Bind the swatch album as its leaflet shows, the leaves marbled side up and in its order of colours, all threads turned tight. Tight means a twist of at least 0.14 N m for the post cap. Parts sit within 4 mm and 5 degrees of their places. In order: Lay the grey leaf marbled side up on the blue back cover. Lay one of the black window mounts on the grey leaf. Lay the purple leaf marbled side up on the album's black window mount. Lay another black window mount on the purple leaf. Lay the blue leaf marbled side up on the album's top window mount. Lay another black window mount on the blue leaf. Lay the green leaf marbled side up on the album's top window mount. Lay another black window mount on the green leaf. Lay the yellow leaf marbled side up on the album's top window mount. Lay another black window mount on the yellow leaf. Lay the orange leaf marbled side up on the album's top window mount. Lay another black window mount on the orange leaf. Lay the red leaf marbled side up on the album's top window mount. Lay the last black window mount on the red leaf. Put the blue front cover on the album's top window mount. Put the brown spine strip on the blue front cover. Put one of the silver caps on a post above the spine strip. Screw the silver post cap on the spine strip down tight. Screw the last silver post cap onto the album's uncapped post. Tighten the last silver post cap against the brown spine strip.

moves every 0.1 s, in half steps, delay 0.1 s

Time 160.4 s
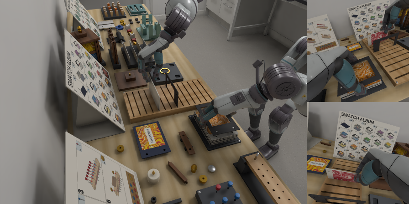C543 R498636434502595470400500492000t521545654i524571655m509554593e555586565 L560645387491595530596501528096t521500654i530378656m506389654e699627363

hold
hold
hold
R498502498
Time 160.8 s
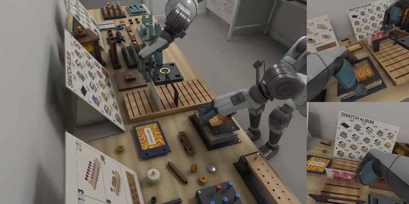C543 R498636434502595470400500492000t521545654i524571655m509554593e555586566 L560645387490595530596501528096t521500654i530378656m506389654e699627363

R496502497
hold
hold
hold
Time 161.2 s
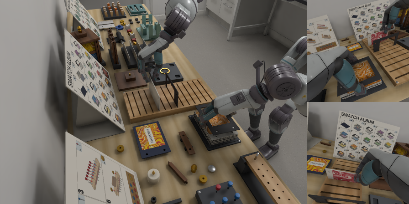C543 R498636434502595470400500492000t521545654i524571655m509554593e555586565 L560645387490595530596501528096t521500654i530378656m506389654e699627363

L498514500
L498518500
Lt502485502i499511502
hold
hold
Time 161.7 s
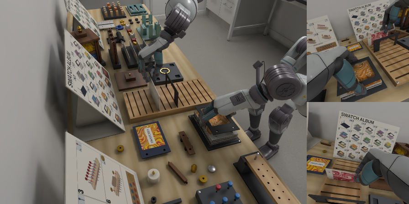C543 R498636434502595470400500492000t521545654i524571655m509554593e555586565 L559645387489595529596502528096t521500654i530378656m507389654e699627363

hold
hold
L500502500509500496500
L500490500515500495500
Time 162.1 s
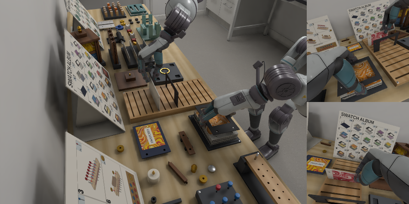C543 R498636434502595470400500492000t521545654i524571655m509554593e555586565 L559645387489594531596501528096t522500654i530378656m506389654e700627363

L500492500
L498498500
L498502502502500500500
L496502501
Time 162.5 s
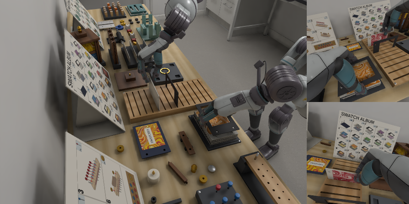C543 R498636434502595470400500492000t521545654i524571655m509554593e555586565 L559644387491593536596499528096t521500654i529378656m506389655e699627363

L496502497
L499502496
L503502496
L505502497
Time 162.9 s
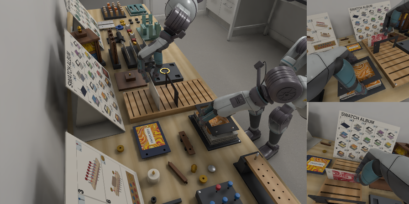C543 R498636434502595470400500492000t521545654i524571655m509554593e555586565 L559644386491593536596499528096t522500654i529378656m506389655e699627363

L504502499
L504504501
L504504501
L504504503t500486501m500502500
